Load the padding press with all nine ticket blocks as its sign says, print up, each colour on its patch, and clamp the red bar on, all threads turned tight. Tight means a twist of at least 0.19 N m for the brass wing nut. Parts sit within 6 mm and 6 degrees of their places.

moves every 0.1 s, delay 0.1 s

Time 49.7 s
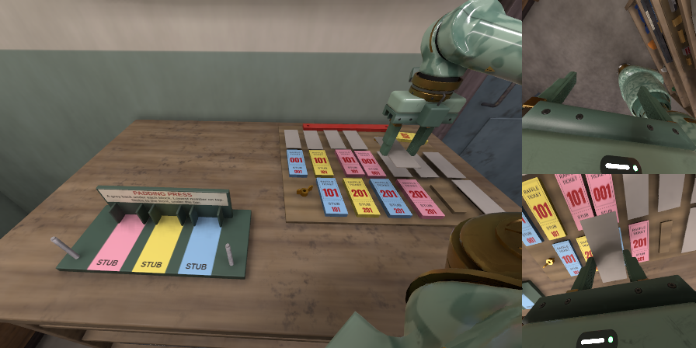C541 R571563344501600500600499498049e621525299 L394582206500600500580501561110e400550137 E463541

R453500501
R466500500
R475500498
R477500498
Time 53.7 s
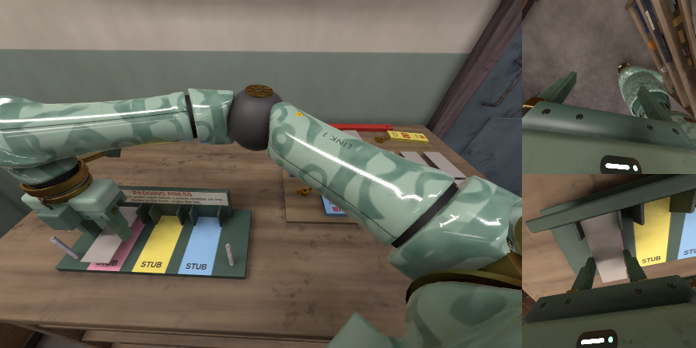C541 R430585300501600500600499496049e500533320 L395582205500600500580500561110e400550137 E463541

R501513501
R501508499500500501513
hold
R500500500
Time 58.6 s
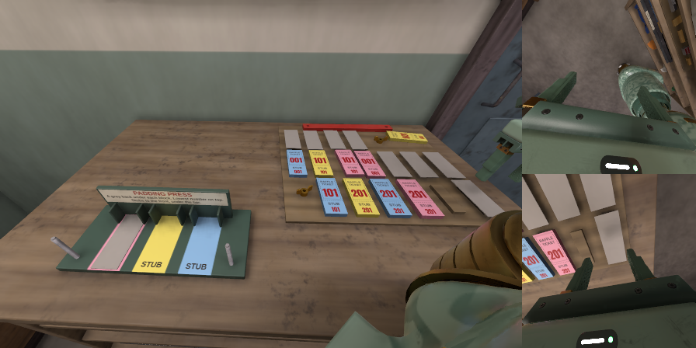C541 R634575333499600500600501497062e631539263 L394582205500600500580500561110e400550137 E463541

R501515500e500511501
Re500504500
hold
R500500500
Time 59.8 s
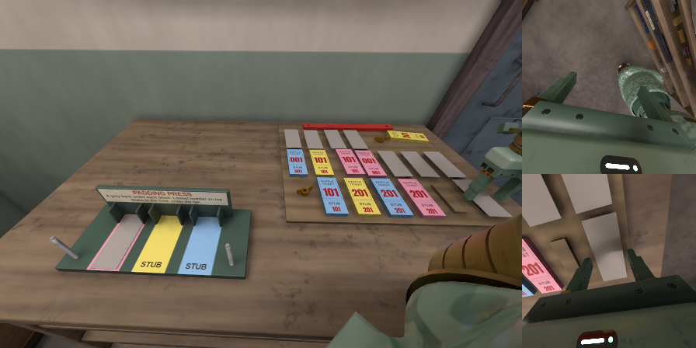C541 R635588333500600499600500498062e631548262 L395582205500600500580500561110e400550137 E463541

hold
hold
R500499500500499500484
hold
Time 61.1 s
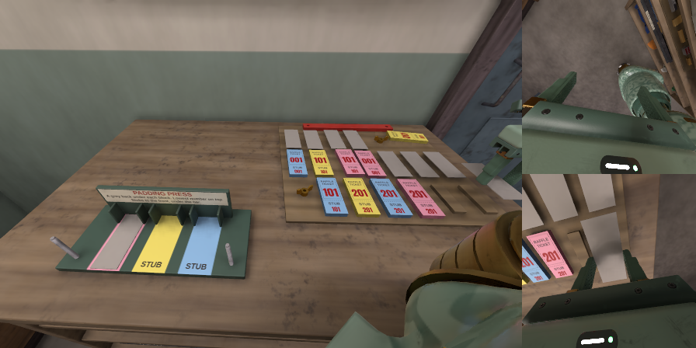C541 R630570334500600500600500499049e631533265 L394582206500600500579501561110e400550137 E463541

R454481514500500500500e497479518
R450491515e497486520
R448497515e496490524
R448499514e495492527
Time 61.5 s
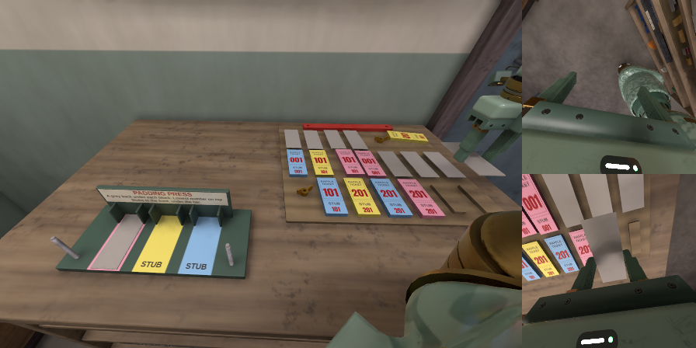C541 R610563340501600499600499499049e629526274 L394582206500600500580501561110e400550137 E463541

R447500512e494495529
R446500510e492497531
R446500507e490498533
R446500505e488501535
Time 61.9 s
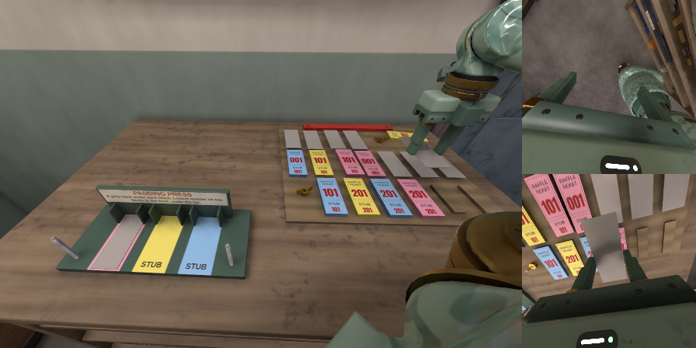C541 R587563344501600499600499499049e626523288 L394582206500600499580501561110e400550137 E463541

R445500504e485503538
R445500502e483510540
R445500499e478518544
R448500497
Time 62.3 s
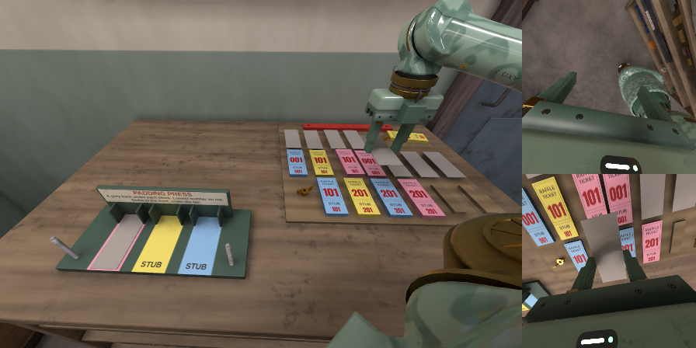C541 R563563345501600499600499498049e617528306 L395582205500600499580501561110e400550137 E463541

R462500497
R477500498500501501500
R484499497e488511515
R484499497e490504512
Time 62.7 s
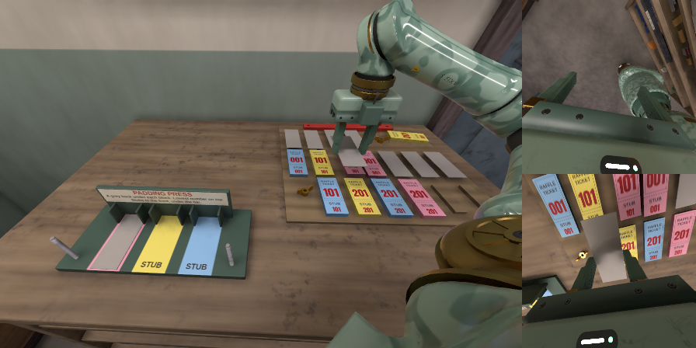C541 R548563343500600499600500498049e608537318 L394582205500600499580501561110e400549137 E463541

R484499497e490499511
R484500498e490498511
R478499496e485499514
R464499492e475498521
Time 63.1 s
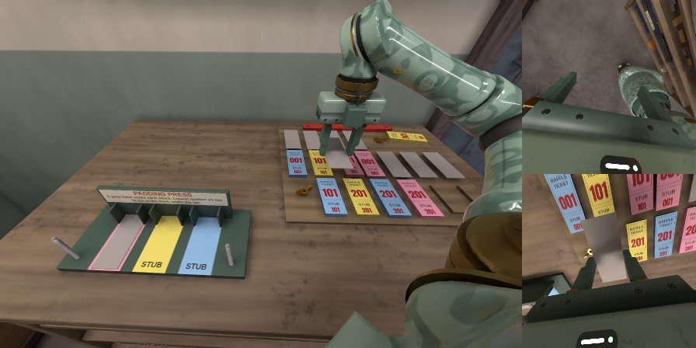C541 R541563342501600499600499498049e603537323 L394582205500600500579501561110e400550137 E463541

R452500488e466493525
R448500485e460490525
R448499483e459487522
R449499481e458482518
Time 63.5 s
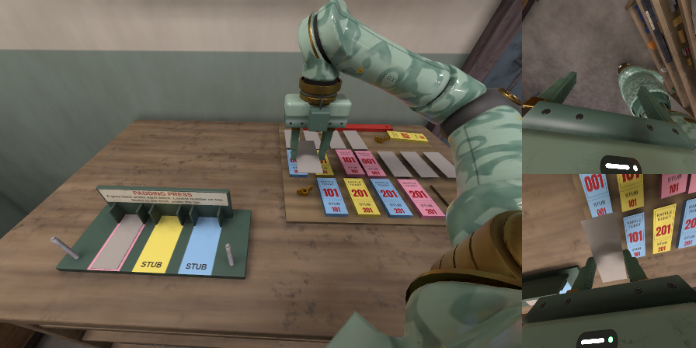C541 R521563337501600499600499498049e585533334 L394582206500600500579501561110e400550137 E463541

R449499480e458478514
R450499478e457476510
R451500476500500502500e455480507
R452500474e453486505
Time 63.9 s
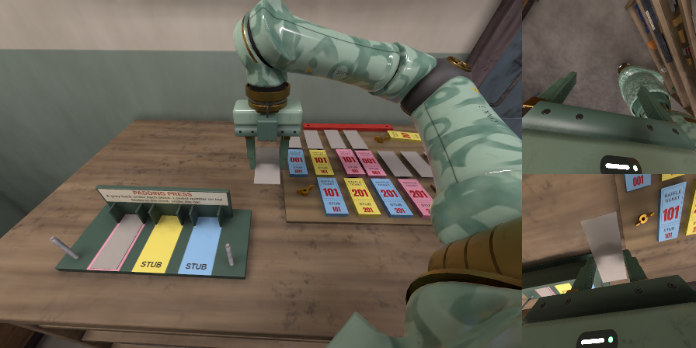C541 R499563327502600499600498498049e566522338 L394582205500600499580501561110e400550137 E463541

R452500473e452487502
R453499472e452486498
R454499470500500501500e450490495
R454500468
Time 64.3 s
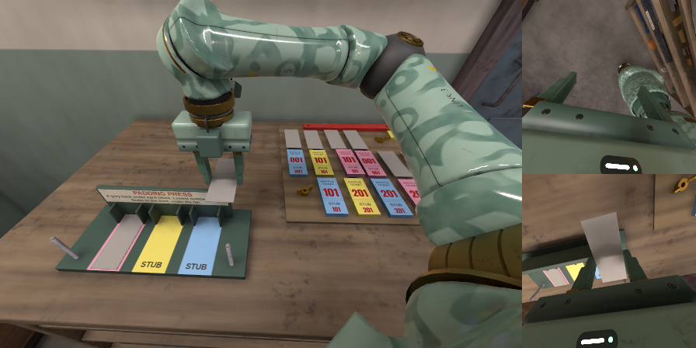C541 R479563315501600500600499498049e544516337 L394582206500600499580501561110e400550137 E463541

R455500467
R456499466e454485482
R459505468
R465518476
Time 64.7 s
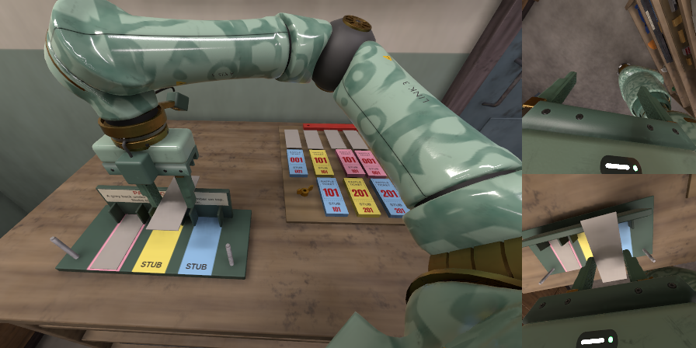C541 R460563301502600500600498497049e523511330 L394582206500600499580501561110e400550137 E463541

R474528486499500502500
R487529497
R497522503
R501511502
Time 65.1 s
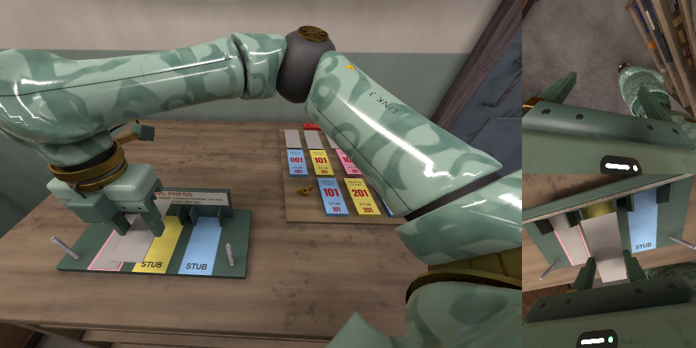C541 R451574296501600500600499497049e516518329 L395582206500600500580500561110e400550137 E463541

hold
hold
hold
hold
R501503505
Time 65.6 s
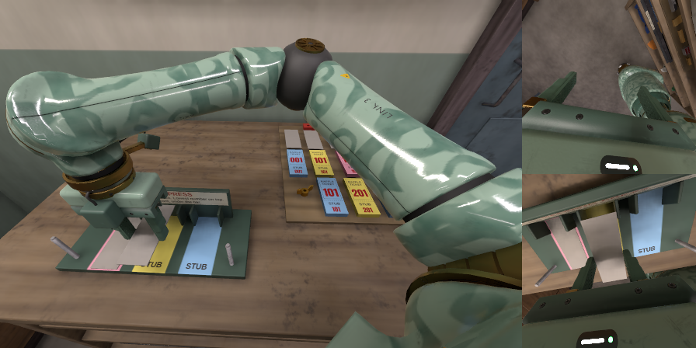C541 R451576297500600499600500497049e516519329 L394582206500600500580500561110e400550137 E463541

R501508509
R501516507501501500500
R501522503
R500522501500500500500e498520503
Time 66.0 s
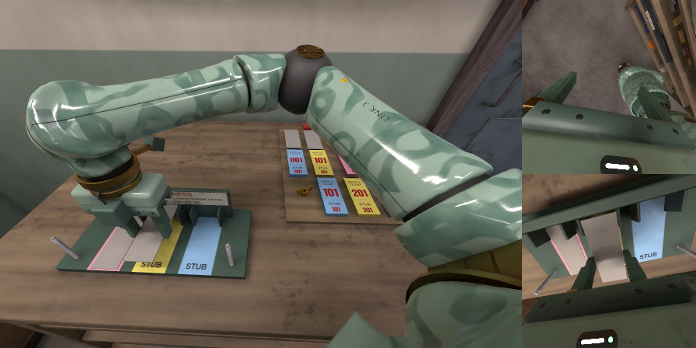C541 R451581299500600500600500497049e517523331 L394582205500600500580500561110e400550137 E463541

R500519501e499518503
R501514501
R501508500500500500513
R501503499
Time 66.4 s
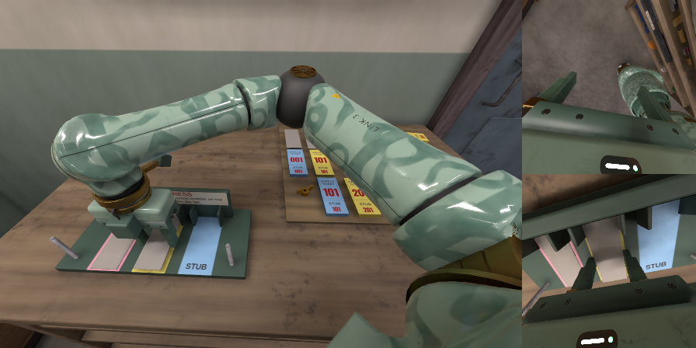C541 R451588300500600500600500497050e517529331 L395582205500600500580500561110e400550137 E463541

R500501499
hold
R500497500
R500486500
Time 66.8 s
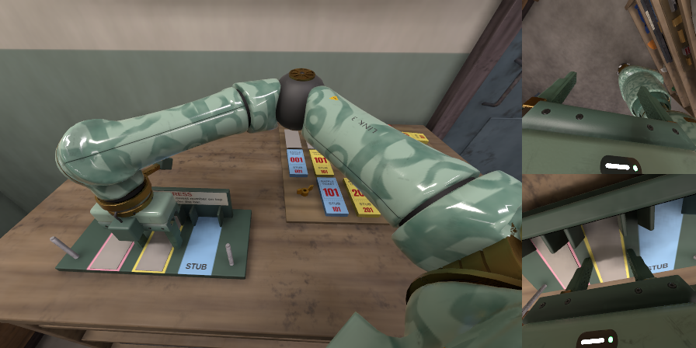C541 R451589300500600500600500497062e516529331 L395582205500600500580500561110e400550137 E463541

R501472500
R504459501
R509452504
R521458511
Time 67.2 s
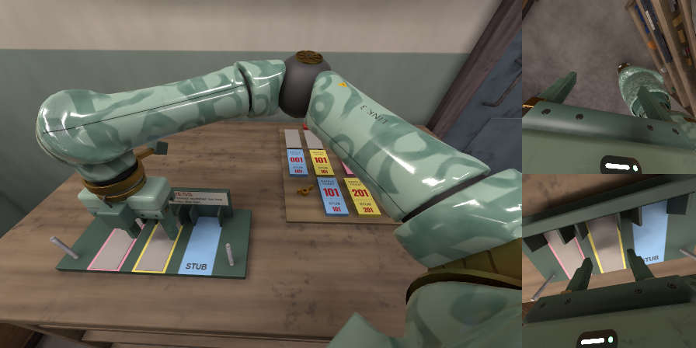C541 R452575300500600500600500497062e520517330 L395582205500600500580500561110e400550137 E463541

R533469518e535484509
R542484523e544497514
R547494525
R549499526
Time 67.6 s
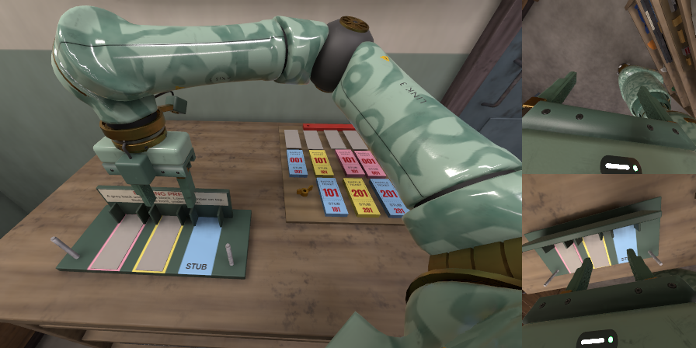C541 R467564309500600500600500497062e538514336 L394582206500600500579500561110e400550137 E463541

R549500525
R549501524
R549501524
R550501524e552513497
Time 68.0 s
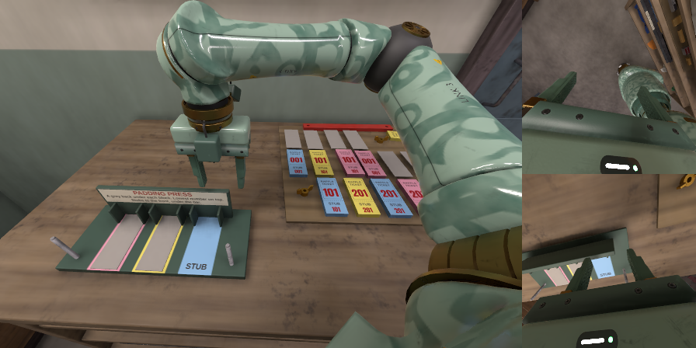C541 R488564320499600500600501497062e561517338 L394582206500600500580500561110e400550137 E463541

R550501524
R550501523500499499500
R550500522
R551500522
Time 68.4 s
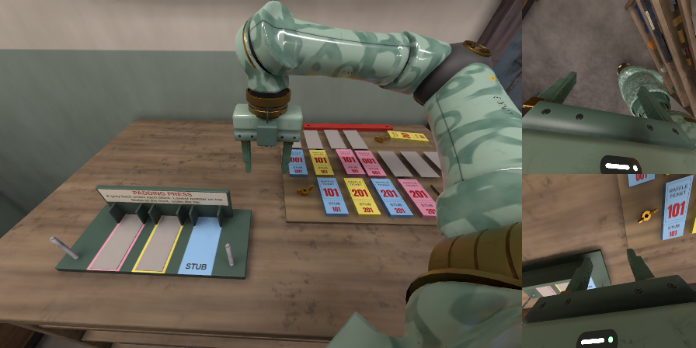C541 R509564331499600500600501498062e583523333 L395582205500600500580500561110e400550137 E463541

R551501522
R551501521
R551501520
R551501521
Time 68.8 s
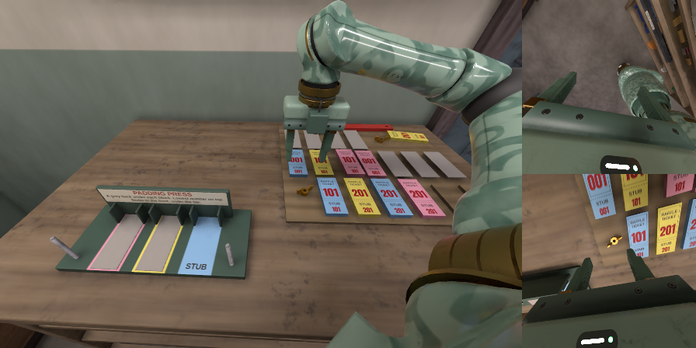C541 R530564340499600500600501498062e601530324 L394582205500600500580500561110e400550137 E463541

R551501520
R552500520
R552500519
R552501519
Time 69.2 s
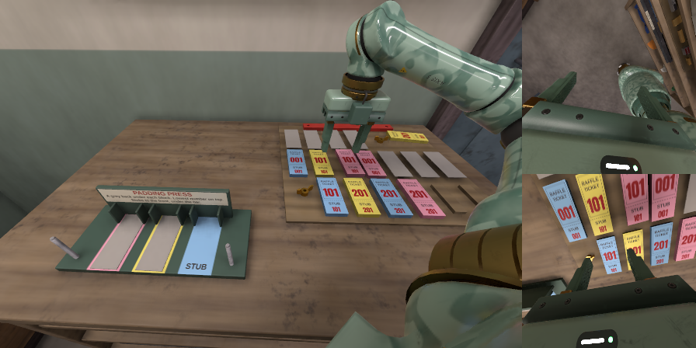C541 R552564350499600500600501498062e612536314 L394582205500600500580500561110e400550137 E463541

R552501518
R553501517
R553502517500500498500e510503484
R552504517e510498485 Le500498499
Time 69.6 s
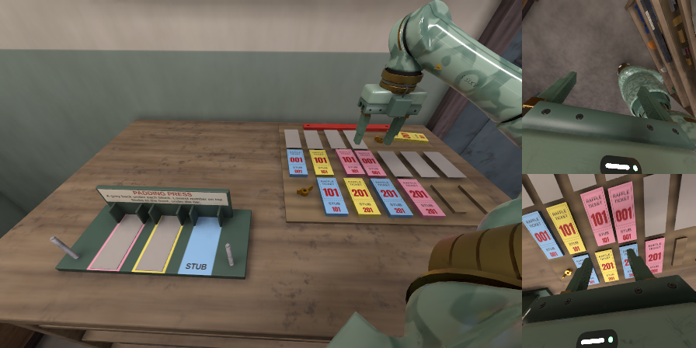C541 R574564358499600500600501498062e618539307 L394582206500600500580500561110e400549137 E463541

R551510516e508496486
R546521514500500499500e508502487
R538530512
R524531507
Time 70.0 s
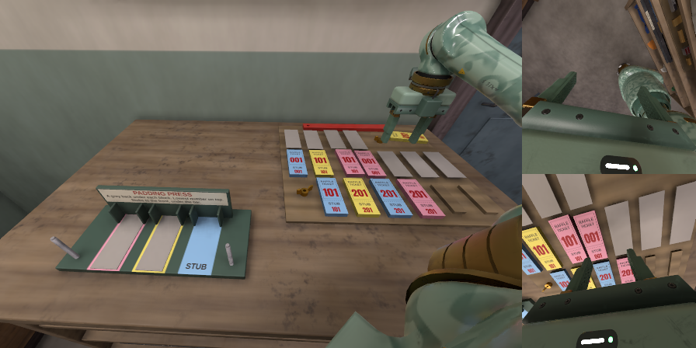C541 R594571365499600499600501498062e621540301 L394582206500600500580500561110e400549137 E463541

R511526503
R504515501
hold
hold
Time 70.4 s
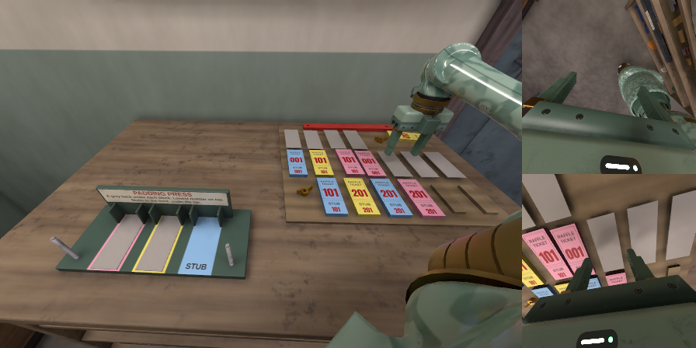C541 R598580366500600500600500498062e622542300 L394582206500600500580500561110e400549137 E463541

hold
hold
R500508499
R499516498
R499518498
